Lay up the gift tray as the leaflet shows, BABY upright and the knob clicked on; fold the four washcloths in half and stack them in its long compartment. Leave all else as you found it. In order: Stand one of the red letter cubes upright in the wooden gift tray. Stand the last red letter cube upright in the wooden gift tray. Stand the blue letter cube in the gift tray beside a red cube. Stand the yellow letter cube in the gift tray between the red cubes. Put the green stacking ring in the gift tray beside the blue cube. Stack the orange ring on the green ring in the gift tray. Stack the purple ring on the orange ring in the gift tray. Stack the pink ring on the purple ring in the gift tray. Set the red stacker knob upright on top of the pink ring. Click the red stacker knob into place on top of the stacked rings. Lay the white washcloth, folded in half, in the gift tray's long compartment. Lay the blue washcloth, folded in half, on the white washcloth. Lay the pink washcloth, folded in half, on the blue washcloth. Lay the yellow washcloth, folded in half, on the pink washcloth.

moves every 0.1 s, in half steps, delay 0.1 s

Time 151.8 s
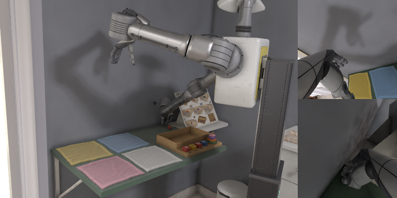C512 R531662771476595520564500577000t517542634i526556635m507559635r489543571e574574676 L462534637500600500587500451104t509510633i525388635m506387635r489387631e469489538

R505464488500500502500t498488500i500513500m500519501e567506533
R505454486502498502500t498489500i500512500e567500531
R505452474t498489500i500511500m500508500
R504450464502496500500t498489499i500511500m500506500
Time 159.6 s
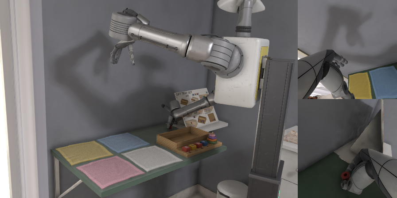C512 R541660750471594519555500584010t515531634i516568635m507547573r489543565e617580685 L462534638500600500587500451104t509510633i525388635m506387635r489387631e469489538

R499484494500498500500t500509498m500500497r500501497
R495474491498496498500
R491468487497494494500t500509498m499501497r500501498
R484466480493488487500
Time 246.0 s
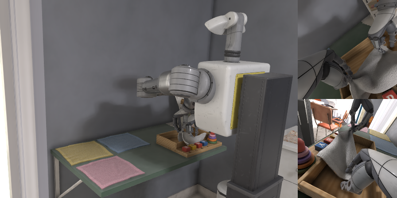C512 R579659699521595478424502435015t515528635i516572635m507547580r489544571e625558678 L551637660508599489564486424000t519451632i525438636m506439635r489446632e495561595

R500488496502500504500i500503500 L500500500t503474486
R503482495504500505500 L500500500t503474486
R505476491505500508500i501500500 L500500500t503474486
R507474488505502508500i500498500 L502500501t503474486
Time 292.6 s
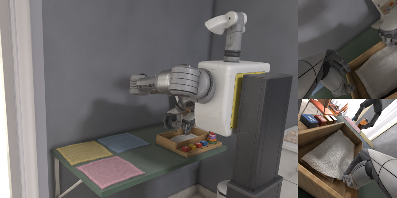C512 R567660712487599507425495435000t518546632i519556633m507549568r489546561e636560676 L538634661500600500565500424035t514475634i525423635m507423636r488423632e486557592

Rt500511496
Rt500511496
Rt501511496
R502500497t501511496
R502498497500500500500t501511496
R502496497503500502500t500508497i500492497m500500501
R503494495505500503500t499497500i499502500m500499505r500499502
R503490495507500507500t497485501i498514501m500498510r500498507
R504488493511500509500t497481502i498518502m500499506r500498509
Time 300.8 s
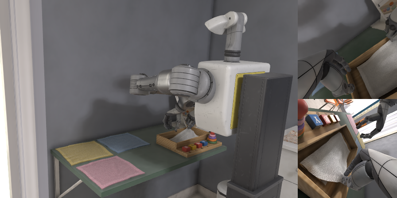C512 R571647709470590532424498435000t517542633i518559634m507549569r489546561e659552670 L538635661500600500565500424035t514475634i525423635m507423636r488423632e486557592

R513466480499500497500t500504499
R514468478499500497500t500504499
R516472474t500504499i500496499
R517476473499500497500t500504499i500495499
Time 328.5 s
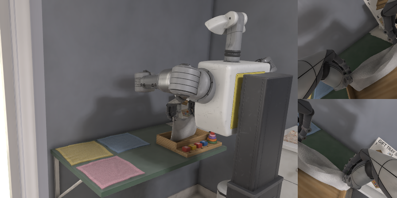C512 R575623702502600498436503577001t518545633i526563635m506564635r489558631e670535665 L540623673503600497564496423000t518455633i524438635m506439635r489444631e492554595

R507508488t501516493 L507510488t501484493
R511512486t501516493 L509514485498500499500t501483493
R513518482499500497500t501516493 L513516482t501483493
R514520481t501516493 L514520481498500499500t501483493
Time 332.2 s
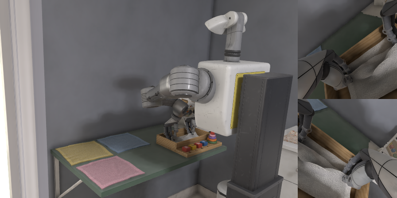C512 R575656702513598484438521575002t518545633i526562635m506564635r489558631e657552671 L540656673513598484563479425000t518455633i524438635m507439635r489445631e501573593

Rt501516493 Lt501483493
Rt501516493 Lt501483493
Rt501516493 Lt501483493
Rt501516493 Lt501483493
Rt501516493 Lt501483493
Rt501516493 Lt501483493
Rt501516494 Lt501483493
Rt501516494 Lt501483493
Rt501516494 Lt501483493
Rt501516493 Lt501483493
Rt501516493 Lt501483493
Rt501516493 Lt501483493
Rt501516493 Lt501483493
Rt501516493 Lt501483493
Rt501516493 Lt501483493
Rt501516493 Lt501483493
Rt501516493 Lt501483493
Rt501516493 Lt501483493
Rt501516494 Lt501483493
Rt501516494 Lt501483493
Rt501516494 Lt501483493
Rt501516493 Lt501483493
Rt501516493 Lt501483493
Rt501516493 Lt501483493
Rt501516493 Lt501483493
Rt501516493 Lt501483493
Rt501516493 Lt501483493
Rt501516493 Lt501483493
Rt501516493 Lt501483493
Rt501516493 Lt501483493
Rt501516494 Lt501483493
Rt501516494 Lt501483493
Rt501516494 Lt501483493
Rt501516493 Lt501483493
Rt501516493 Lt501483493
Rt501516493 Lt501483493
Rt501516493 Lt501483493
Rt501516493 Lt501483493
R499498497502500501500t501516493 L499496497502500501500t501483493
R499496497505500503500t501516493 L499496497505500503500t501483493
R500496496509500508500t501516493 L500496496509500508500t501483493
R502496497513500510500t501516493 L500496496513500510500t501483493
R502496497517500515500t501516494 L501496494517500515500t501483493
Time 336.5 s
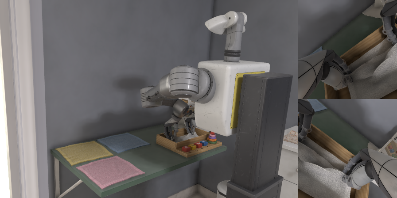C512 R574655703511599487437517576002t518545633i526562635m506564635r489558631e658553670 L540656673511599487563483424000t518455633i524438635m507439635r489445631e500573593

R501496498522500518500t501516494 L502496497522500518500t501483493
R502498497525500520500t501516494e537540474 L503496495525500520500t501483493
R503498495526500523500t501516493 L500496496524500522500t501483493
R502498497526500523500t501516493 L500496496524500522500t501483493
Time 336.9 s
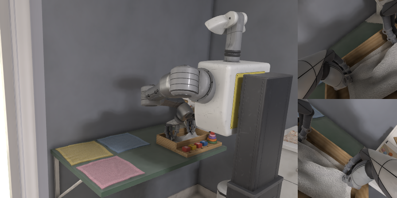C512 R574655703500600502436499577001t518546633i526563635m506564635r489557631e665559666 L540655674499600502564502423000t518455633i524438635m507439635r489445631e500571594

R502498497524500522500t501516493 L502496497525500520500t501483493e518510502
R500498496522500518500t501515493 L502498497522500518500t501483493m499507497e515522495
R500500496518500516500t501515494 L500500496517500515500t501484493e514526492
R499500497515500514500t501515494 L500498496513500513500t501484493
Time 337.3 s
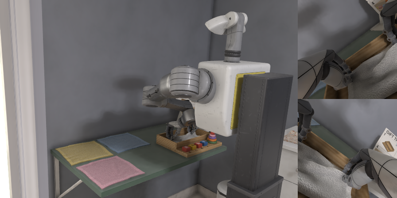C512 R574655703486597518438477575001t518546632i526563636m506564636r489557631e673569659 L539655674485597518562523425000t518455633i524438636m507439636r489445631e502573594

R502500497511500509500t501515494 L500498496511500509500t501484493
R502498497507500507500t501515494 L499498497507500507500t501484493
Rt501515494 L499498497t501484493
Rt501515494 Lt501484493
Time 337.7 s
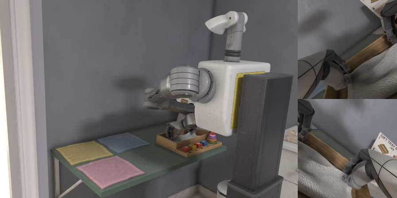C512 R574655703479595525440467573001t518546632i526563636m506564636r489557631e675574654 L539655674479594525560533427000t518455633i524438636m506439636r489445631e504575593

Rt501515494 Lt501484493
Rt501515494 Lt501484493
R499498497t501515494 Lt501483493
Rt501515494 Lt501483493
Rt501515494 Lt501483493
Rt501514494i497488495m500493497 Lt501485494m500506497r500499500
Rt499502498i498497498m500501499r500508501 Lt499496498i500503498m500497499r500491502
Rt496482502i499513500m500514500r500516501 Lt496517501i500486500m500484500r500480502
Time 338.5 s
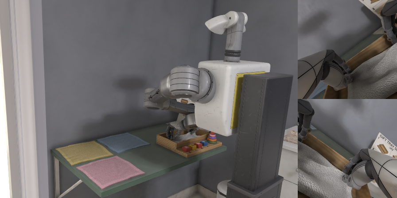C512 R574655703478594526440466573001t518546632i526563636m506564636r489557631e676575654 L539655674478594526560534428000t518455633i524438636m506439636r489445631e504575593

Rt495470502i500522500m500520500r500528500 Lt495529501i500477500m500476500r500476500
Rt495470502i500523500m500518500 Lt495531501i500476500m500479500r500477499
Rt497483500i500513500m500511500r500514499 Lt497518500i500486500
Ri500504500 Lt499506500i500496500
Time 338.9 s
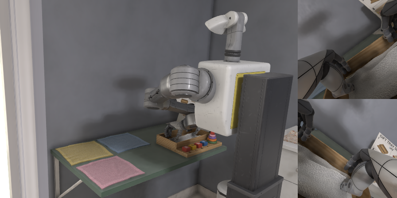C512 R574655703478594526440466572038t514526634i525579636m507580636r489579632e676575654 L539655674478594526560534428037t514474634i525421636m506421636r488423632e504575593

hold
hold
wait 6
R499494497 L500494496
R500488496 L500488496
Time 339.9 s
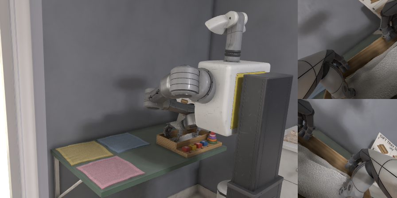C512 R574655703478594526440466572056t513515634i525587636m507587636r488587632e676575654 L539655674478594526560534428056t513485634i525413636m506413635r488413632e504575593

R500480496498500496500 L500480496498500496500
R500472496494500494500 L500474496494500494500
R499464497489500491500 L499466497489500491500
R498458499486500489500 L498458499487500490500
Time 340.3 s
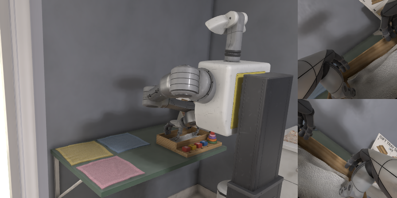C512 R574651703481595524439469573056t513515634i525587636m507587636r488587632e676571656 L539651674481595523561530427056t513485634i525413636m506413635r488413632e502573594

R495452504485500486500 L495452504487500487500
R493448507485500486500e477428533 L494452506485500486500
R490450508485500486500 L490452508484500488500e486458508
R489454510487500487500 L489456510484500488500e491452511
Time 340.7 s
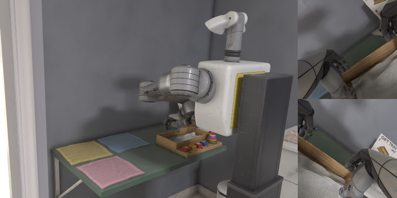C512 R574642704489599513437483576056t513515634i525587636m507587636r488587632e673558661 L539642675489599513563517424056t513485634i525413636m506413635r488413632e498567594

R489464510489500491500 L489464510487500490500e495462509
R493474507493500493500 L490474508493500493500e493484500
R496484502496500495500 L495484504496500495500e498498499
Le503498502
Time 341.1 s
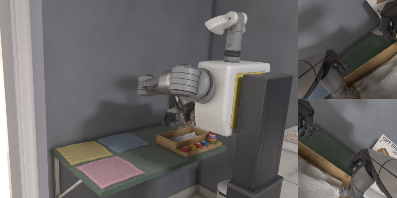C512 R572636706495600506437492577056t513515634i525587636m507587636r488587632e669549665 L537636677495600506564508423056t513485634i525413636m506413635r488413632e496559596

R499498497
hold
R502500497500500500500t500499500i500501500m500501500r500501500 L501500494t500501500i500499500m500499500r500498500
R515504491498500499500t499495500i500505500m500505500r500505500 L509506482t499504500i500495500m500495500r500495500
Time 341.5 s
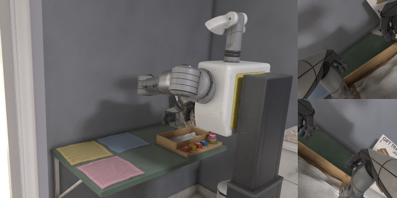C512 R572636706496600506436493577056t513515634i525587636m507587636r488587632e668548666 L537636677496600505564507423056t513485634i525413636m506413635r488413632e496558596

R527512486497500498500t500499500i500501500m500501500r500501500 L517514473498500499500t500501500i500499500m500499500r500499500
R524524487t499497500i500503500m500503500r500503500 L517524475t499503500i500497500m500496500r500497500
R513536489 L511534486498500499500m500499500
R504544493t499497500i500504500m500504500r500504500 L504544493t500503500i500497500m500497500r500497500
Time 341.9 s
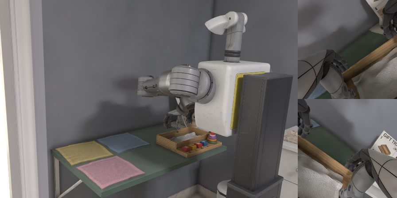C512 R576640704497600504436495577062t512512634i525590636m507590636r488591632e671548664 L540640673496600504564506423062t512488634i525410636m506410635r488410632e496560596

R501546494t500499500i500501500m500501500r500501500 L501546494t500499500i500500499m500501500r500500499
R501542494 L501542494t500499500i500501500m500501500
R501536494t500502500i500498500m500498500r500498500 L502536492t500498500m500502500r500502500e513532494
R503530495t500504500 L502532492t500497500i500502500r500502500
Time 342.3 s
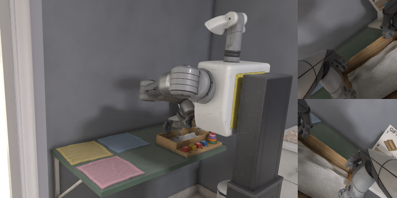C512 R577648703497600504436495577066t512510634i525592636m507592636r488593632e670555664 L540648672497600504564505423063t512489634i525410635m506410635r488409631e498565595

R501526494t501510500i500496500m500497500r500497500 L502526492t500492500i500505500m500502500r500504500
R501522494t500502500i500497500m500497500 L501522494t500497500i500503500m500503500
R504518493t500504500i500497500r500496500 L503518495t500497500i500502500m500502500r500504500
R504514493t500510499i499493499m500495499 L504514493t500490499i500506500m500505500
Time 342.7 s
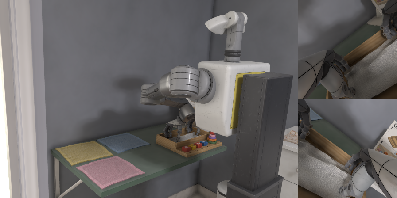C512 R577654703497600504436495577056t513517634i525588636m507589636r488590632e669560663 L541654671497600504564505423054t513483634i525413635m506412635r488412631e500570594

R504512493t500501500i500497500m500497500r500497500e495508501 L504512493t500498500i500503500m500503500r500503500
R501510494t500502500i500498500r500495500 L501510494t500499500m500501500r500504500
R500506496t499495500i500501500m500499500r500498500 L501508494t500494499i500505499m500503499r500507500
R500504496 L500504496t501489498i500507499m500504499
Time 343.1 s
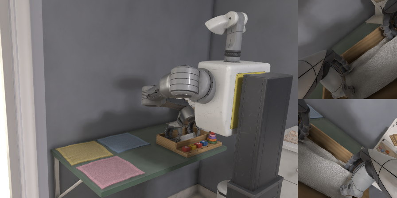C512 R578657702497600504436495577049t514520634i525584635m507585635r489586632e669562663 L542657671497600504564505423047t514480634i525417635m506415635r488416631e501572594

Lt500492499i500505500
Lt500498500r500503500
Lm500502501r500504500
L499498497t499502501
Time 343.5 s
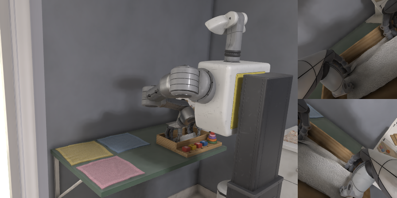C512 R578658702497600504436495577051t513517634i524584635m507585635r489585632e669562663 L542658671497600504564505423034t515472633i525422635m506419634r488423631e501572594

Lr500503500
R501500498 Lm500501500
Lt499502500r500499500
R499502497 L499500497t499504500i500499500r500496500
R499502497 L499502497t499505500i500498500m500499500r500494500
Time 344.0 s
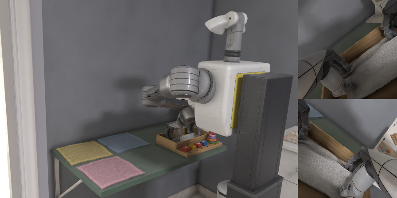C512 R578658702497600504436495577051t513517634i524584635m507585635r489585632e669563663 L542658671497600504564505423035t515473634i525423635m506421635r488426631e501572594

R499504497
L500502496
R499504497 Lt500503500
L501502498
